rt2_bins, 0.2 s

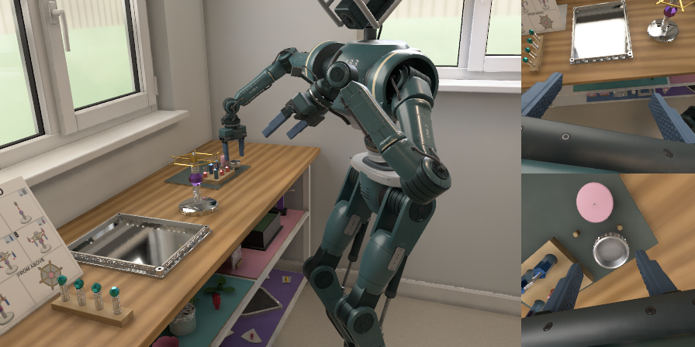R 314 -569 71, 0 2 -100, -92 -39 0, 68. L 388 194 356, 59 -43 -68, -76 -60 -27, 110. Base. Camera 792 1293 660, -29 -90 -33, -95 31 -3

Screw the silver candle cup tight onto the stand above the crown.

0 127 125 118 128 128 128 98 128 128 128 128 128 128 0 128 128 128
